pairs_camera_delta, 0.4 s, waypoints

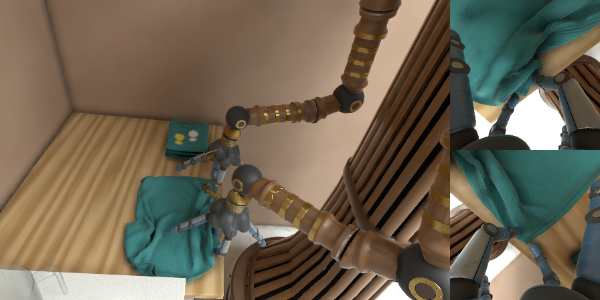R -39 114 1127, -29 78 55, -3 -58 81, 37, tips 0 -29 179, 146 0 157, 0 28 179, -146 0 158. L -23 287 926, -29 74 61, -3 -64 77, 45, tips 0 32 179, 146 0 158, 0 -33 179, -146 0 157. Camera 827, 12 -77 -63

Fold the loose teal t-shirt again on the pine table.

R: position x=-1 y=+1 z=+1 grip=-1 thumb thumb_x=+0 thumb_y=+0 thumb_z=+0 index index_x=+0 index_y=+0 index_z=+0 middle middle_x=+0 middle_y=+0 middle_z=+0 ring ring_x=+0 ring_y=+0 ring_z=+1 | L: position x=-1 y=+2 z=+2 grip=+1 thumb thumb_x=+0 thumb_y=+1 thumb_z=+0 index index_x=+1 index_y=+0 index_z=+0 middle middle_x=+1 middle_y=+0 middle_z=+0 ring ring_x=-1 ring_y=+0 ring_z=+0
